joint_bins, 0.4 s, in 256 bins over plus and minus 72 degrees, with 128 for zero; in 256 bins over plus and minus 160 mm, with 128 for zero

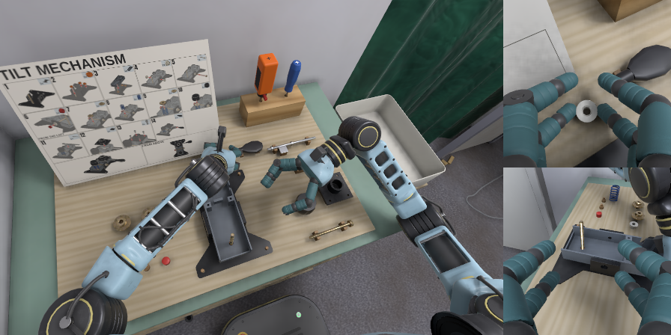R joints 47 28 -30 102 107 -86 43, 430 -5 150, -23 87 -43, 97 26 0, 59, tips 19 -38 131, 19 37 131, -19 38 131, -19 -38 131. L joints 79 36 -82 94 57 -52 125, 630 57 41, 61 -35 -71, -50 -87 0, 18, tips 19 18 131, 19 -17 131, -19 -19 131, -19 18 131. Torso joints 527. Base. Camera 253 182 692, 42 -25 -87, -33 -94 11

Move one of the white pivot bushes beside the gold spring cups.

128 128 128 128 128 128 128 136 128 128 128 128 128 128 128 128 128 128 128 128 128 128 128 128 128 128 128 20 128 126 127 128 131 127 128 132 127 128 124 127 128 128 128 128
